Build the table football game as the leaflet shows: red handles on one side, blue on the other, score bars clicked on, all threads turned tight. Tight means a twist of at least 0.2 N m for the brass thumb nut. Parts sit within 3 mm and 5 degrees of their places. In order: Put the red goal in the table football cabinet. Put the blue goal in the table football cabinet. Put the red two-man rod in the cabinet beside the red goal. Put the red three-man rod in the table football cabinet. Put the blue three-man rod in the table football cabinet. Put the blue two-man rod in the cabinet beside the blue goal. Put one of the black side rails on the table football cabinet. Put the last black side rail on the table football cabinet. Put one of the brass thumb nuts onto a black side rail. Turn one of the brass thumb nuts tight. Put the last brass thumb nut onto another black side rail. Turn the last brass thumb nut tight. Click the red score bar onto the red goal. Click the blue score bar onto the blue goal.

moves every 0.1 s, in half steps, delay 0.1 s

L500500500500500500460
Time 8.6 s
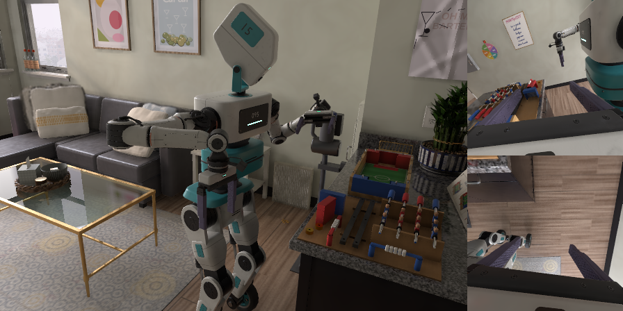C520 R490649505500600500439500421128e416580512 L588607630465523409409515538128e560639721

L498504484504502500460
L498508460510504498460
L500512435515506496460
L500518413519506495462
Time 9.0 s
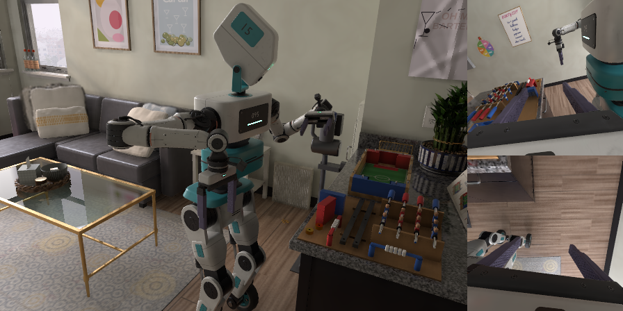C520 R490649505500600500439500421128e416580512 L587609621463529412410514542073e568634722

L498520412519506495500
L498516423518506494500
L497514431516504494500e577384503
L498514443513502495500e562386498
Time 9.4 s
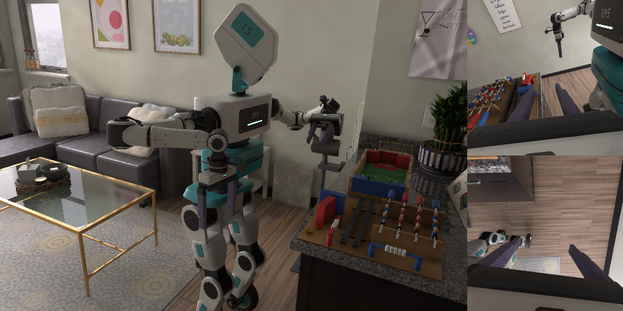C520 R490649505500600500439500421128e416580512 L586613603460543420413510549054e588612722

L503512458508500497500e542438483
L507508464505500498500e535496465
L502508464506500496500e535530450
L500508463508502497500e535540443
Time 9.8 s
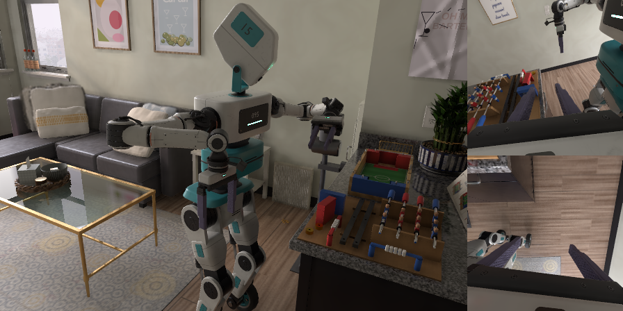C520 R491649505500600500439500421128e416580512 L587615595460550423414509551054e597607715

L501510457510502498500e537544429
L500518433515504496500e550544393
L498526412519506491500
L498528403522506490500
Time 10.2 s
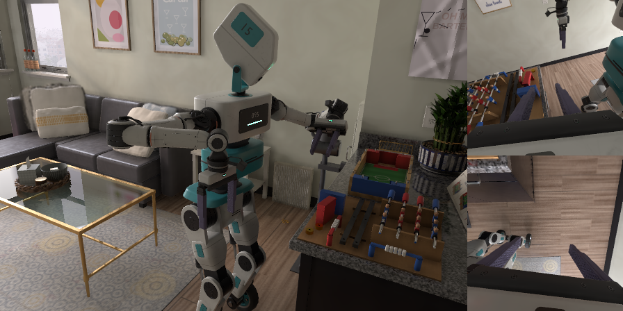C520 R490649505500600500439500421128e416580512 L587619580459559431417506555054e607616692

L500528404522504490500
L501528407520504489500
L501530407520506489500
L501532407520506489500
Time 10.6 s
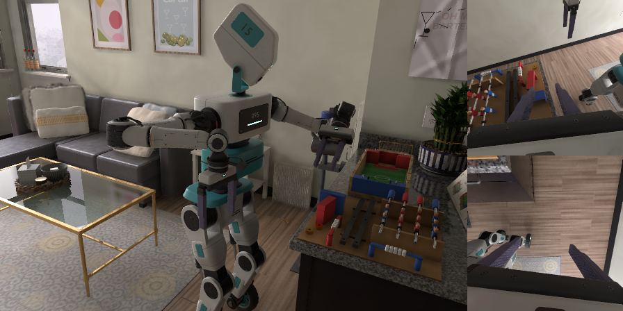C520 R490649505500600500439500421128e416580512 L587626559461573444420503560054e613614662

L502532409520504489500
L502534414518502488500
L502536425514502488500
L502538449509502493500
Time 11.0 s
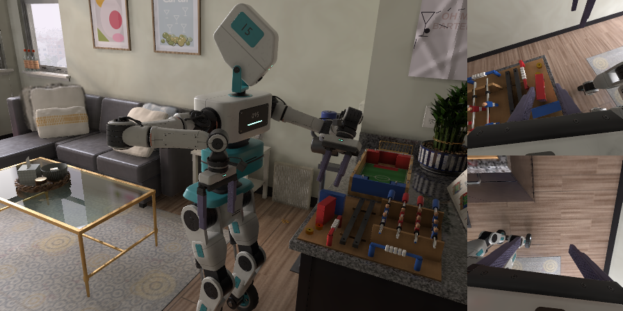C520 R490649505500600500439500421128e416580512 L586632542465583456422500563054e611608643

L503534473
L504522491500500500500
L503514499
hold
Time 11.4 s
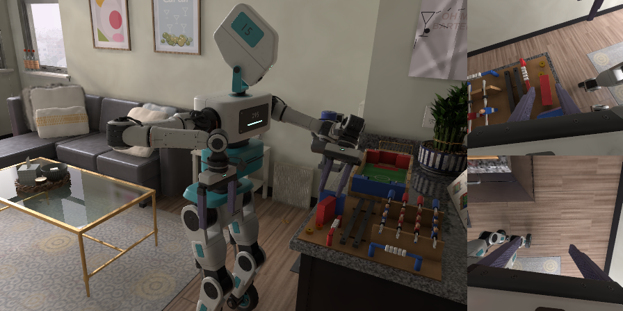C520 R490649505500600500439500421128e416580512 L587639536466585459423499564054e608608634

L500502500
hold
hold
L495516496
L491530490498500499500
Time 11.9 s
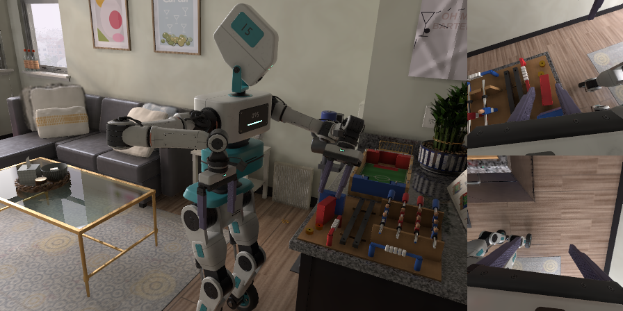C520 R490649505500600500439500421128e416580512 L587639536466585459423500563054e608609634

L491530490
L494522493
L497512497
hold
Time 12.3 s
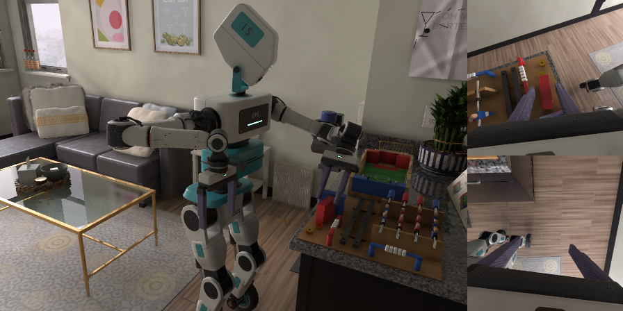C520 R490649505500600500439500421128e416580512 L585645535466585459423500563054e607611634

hold
L500500500500500500460
L500500500500500500460
L500500500500500500460
hold
L500500500500500500465
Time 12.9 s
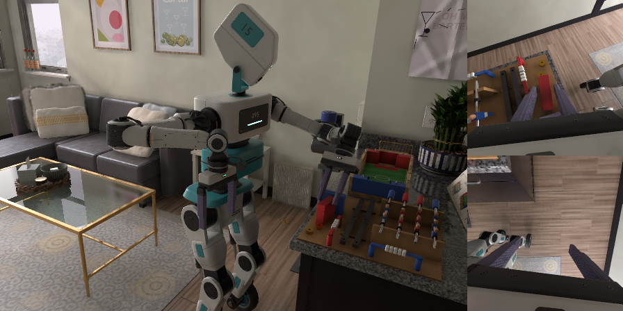C520 R490649505500600500439500421128e416580512 L585645534466584458423500563035e607611634

hold
L500486500
L500458500
L500428500
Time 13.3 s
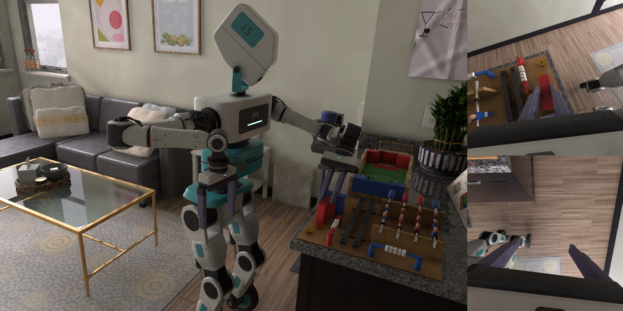C520 R490649505500600500439500421128e416580512 L585643535466585459423500563028e607609633

L500408500
L510406513502496501500
L527420533502488501500
L546444555502478501500
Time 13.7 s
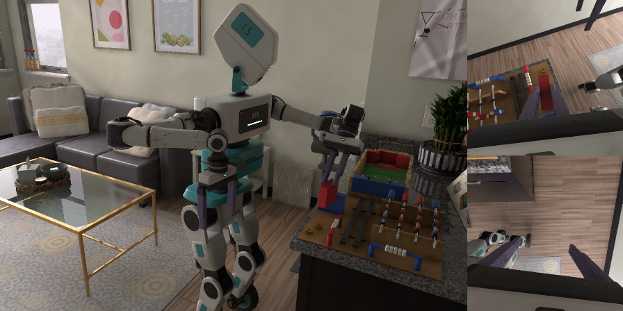C520 R490649505500600500439500421128e416580512 L587624537467585458421500561028e610599634

L561472572501472503500e527504570
L568488581501470503500
L569494584504470502500
L568492581504470502500
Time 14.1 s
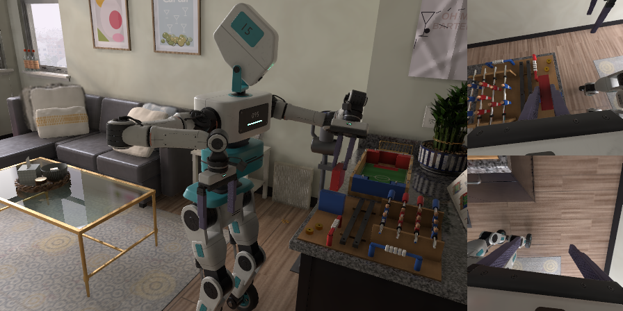C520 R490649505500600500439500421128e416580512 L599618551475585453411499545028e614600647

L568492581503470503500
L569494584503468503500
L569494584503468503500
L569494584501470503500
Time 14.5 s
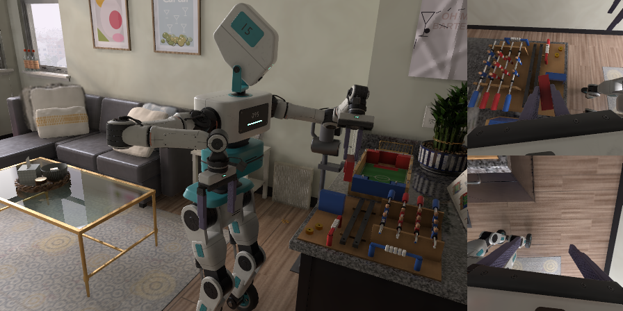C520 R490649505500600500439500421128e416580512 L614616569485585450403496522028e617600666

L569494584502470501500
L569496584504468502500
L569494584501468503500
L569496584501470503500
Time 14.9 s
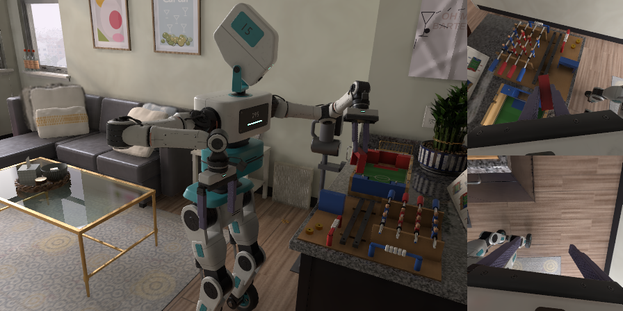C520 R490649505500600500439500421128e416580512 L631615590498585448400494495028e614598687

L570496584501470503500
L570496584501468503500
L569496584501468503500
L569498584502468501500
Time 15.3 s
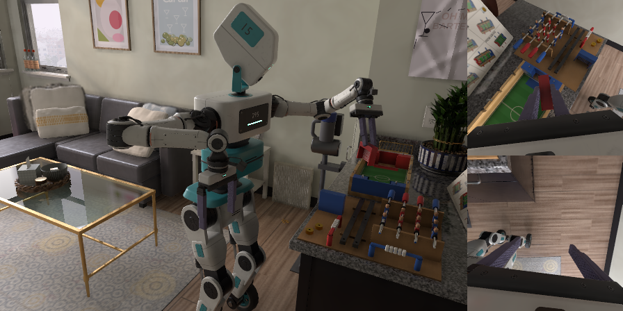C520 R490649505500600500439500421128e416580512 L647614609508586449405492471028e609596700

L570498584502468501500
L568498586501468503500
L568498586499468502500
L570498586499468502500
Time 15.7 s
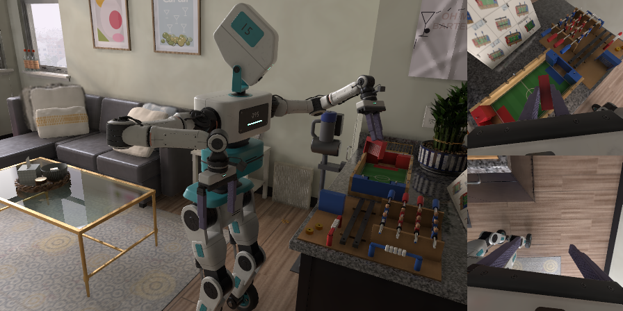C520 R490649505500600500439500421128e416580512 L662613628519586452415490449028e605594708

L570498586499468502500
L568498586499468502500
L568500586500468500500
L567500587502468501500
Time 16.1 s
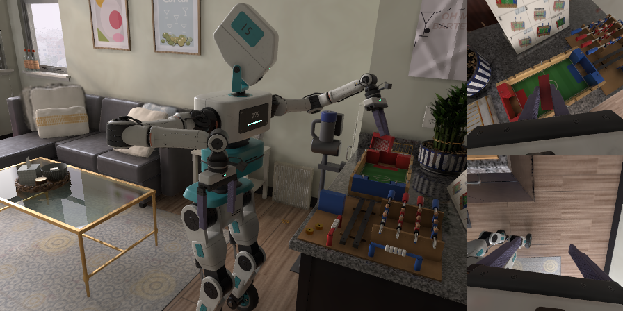C520 R490649505500600500439500421128e416580512 L676613645527586456428488432028e603592711

L569500588501468503500
L567506583499468502500
L564512580500470500500
L548522560501478498500
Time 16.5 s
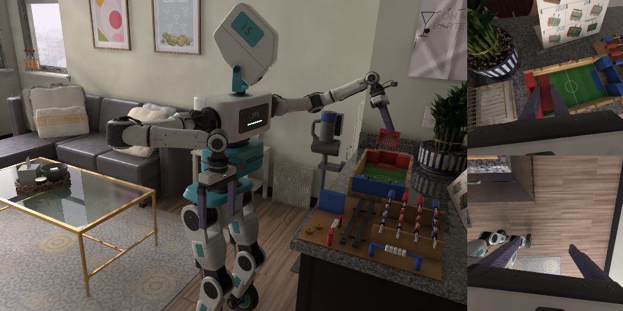C520 R490649505500600500439500421128e416580512 L692614667536586464449486415028e605591708

L521534527501490498500
L506536507
L500524500
L499512497
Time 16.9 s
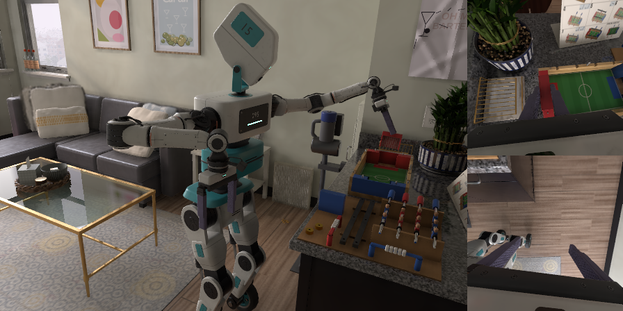C520 R490649505500600500439500421128e416580512 L697621673539586467455487412028e603592710

hold
L500500500
hold
hold
L501506498497498501500
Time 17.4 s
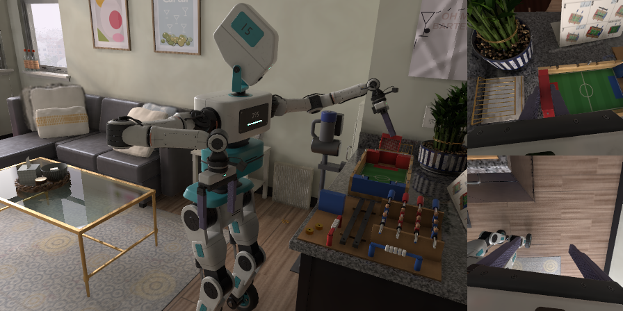C520 R490649505500600500439500421128e416580512 L697622673539586467455486412028e603592710

L501512498
L500514500
L498512499
L499510497
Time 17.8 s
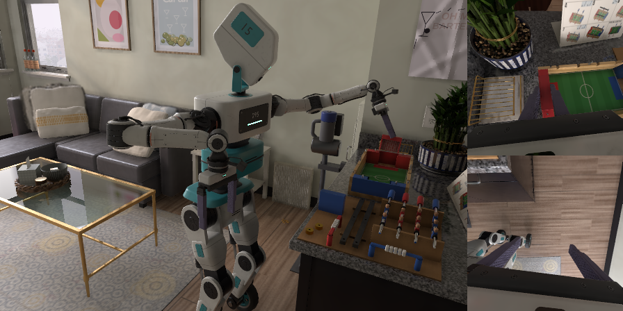C520 R490649505500600500439500421128e416580512 L697624673538586467456485411028e603593711

L501506498
L504504500
L506504501
L504504500503500499500
